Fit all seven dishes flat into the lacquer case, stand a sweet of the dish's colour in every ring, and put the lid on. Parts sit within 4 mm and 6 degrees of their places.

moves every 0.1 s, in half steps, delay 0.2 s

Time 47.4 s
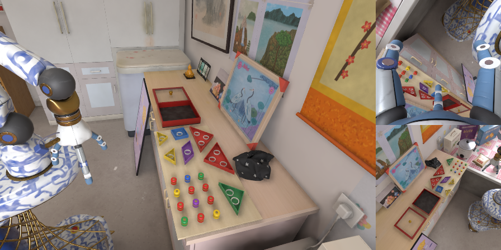C534 R426614366499600499447500585142t500418647i571541647m429541647e353523388

hold
B502501499
B507503495
B515505490
B523507485
B529510481
B535512477
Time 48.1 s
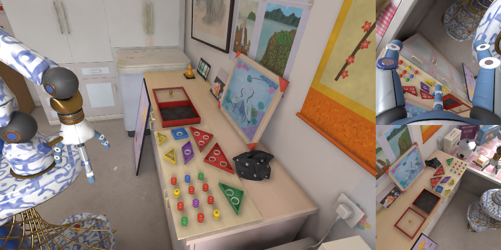C534 R429614369500600499449500586142t500418647i571541647m429541647e357523393

B540513473
B545514470
B547515468
B549516468
B549516468
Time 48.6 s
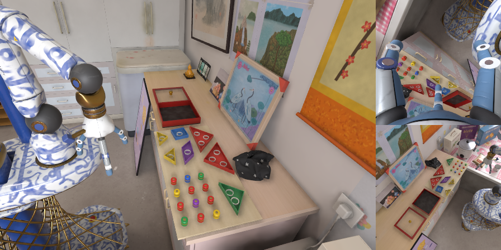C534 R442614378499600499458500591142t500418647i571541647m429541647e372523409

B549516468
B546515469
B543514471
B538512475
B532511479
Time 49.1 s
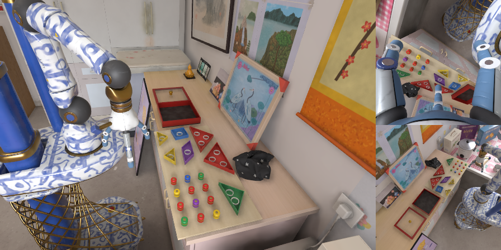C534 R458614386499600499469500595142t500418647i571541647m429541647e392523426

B526509483
B519506487
B512504492
hold
hold
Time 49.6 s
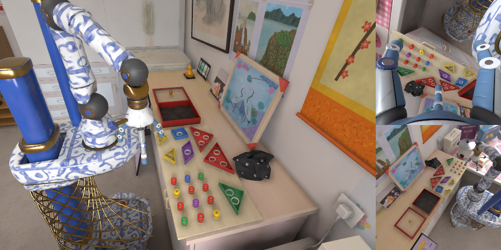C534 R466614390499600499474500597142t500418647i571541647m429541647e403523433

hold
hold
hold
hold
hold
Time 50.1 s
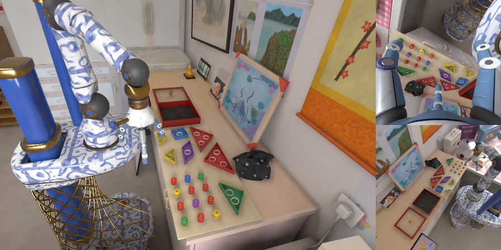C534 R466614390499600499474500597142t500418647i571541647m429541647e403523433

R504500499500504500500t500501500i499500500m501500500
R512500500500510500500t500507500i494497500m506497500
R528500498500526500500t500512500i490494500m510494500
R548500496500542500500t500511500i491494500m509494500
R566500495500558500500t500509499i491495499m509495499
R578500496500570498500t500506500i491495500m509495500
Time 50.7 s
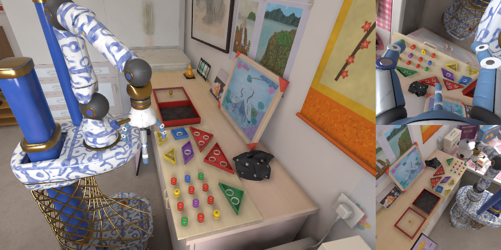C534 R470614390499600499488500599129t500428647i563536647m437536647e410523433

R584504493500576498500t500505500i490495500m510495500
R586512492500576498500t500505500i490494500m510494500
R588524494500578498500t500507500i490494500m510494500
R586534494500578498500t500508500i490494500m510494500
R584548493500576498500t500508500i490494500m510494500
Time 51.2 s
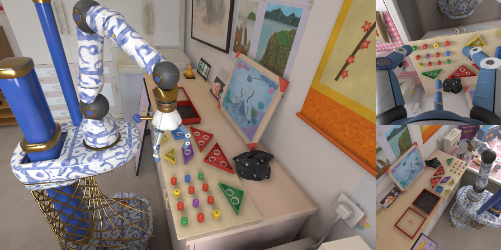C534 R492616388499600499552501585101t500438647i549528647m451528647e433526434

R586562492500578498500t500508500i490494500m510494500
R586570492500578498500t500508500i490494500m510494500
R584574493499576496500t500508500i489494500m511494500
R586578492499578496500t500511500i489494500m511494500e594570505
R586576492499576496500t500512500i489494500m511494500e588578506
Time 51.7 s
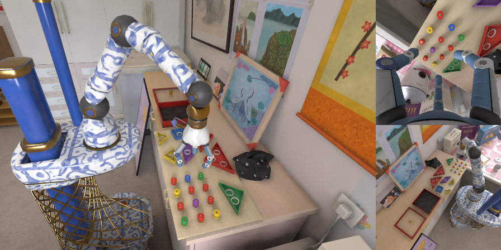C534 R515631386498600500595502530070t500450647i534520647m466520647e459539434

R586576492499576496500t500512500i489494500m511494500
R584574493499576496500t500512500i489493500m511493500
R578566494500570498500t500512500i495497500m505497500
R566556494500560498500t500513500i495497500m505497500
R544540495499542496500t500512500
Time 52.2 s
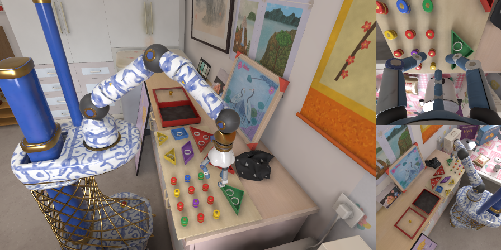C534 R537651385499600500592501460034t500468647i519511647m481511647e481562433

R526528496499524496500t500507497i488493495m511493495
R510514498t500502499i499499499m501499499
R504506497500502498500t500502500
hold
hold
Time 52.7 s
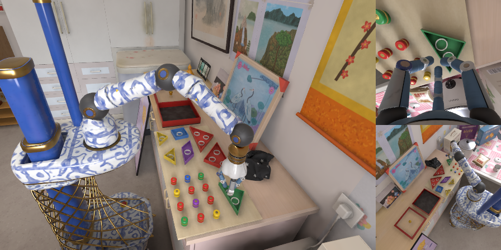C534 R546660384499600500578500437015t500481645i512506645m488507645e485571432

R500500500
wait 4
R498500498
R495504497
R493514497500498500500
R493522497
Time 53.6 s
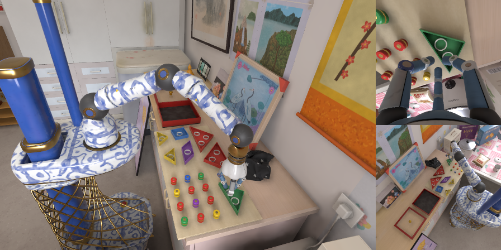C534 R546660384500600500578500437018t500483646i515508646m485508646e485570432

R495530497
R498534498
R500532500
R500526502
R500516500
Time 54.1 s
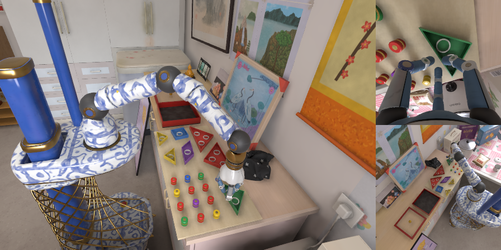C534 R545668383500600500578500438018t500483646i515508646m485508646e487574431

R500508500
R500502500
hold
R500500500
hold
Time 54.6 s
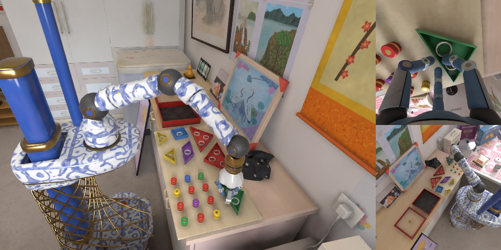C534 R545671383500600500578500438018t500483646i515508646m485508646e487575430

Rt500502500i498499500m502499500
Rt500504500i497498500m503498500
Rt500504500m504498500
Rt500504500i496498500m504498500
Rt500504500m504498500
Rt500504500i496498500m504498500
Rt500504500i496498500m504498500
Rt500505500i500501500m504498500
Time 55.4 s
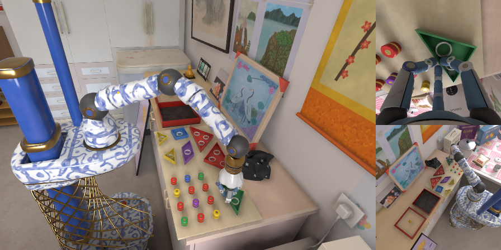C534 R545671383500600500578500438006t500489646i510506646m491505646e487575430

Rt500505500i501501500m500501500
Ri498499499m501500499
Rt500508495i487492493m511494493
Rt500515490i478486485m521487485
R500498500t500520485i472483478m527484478
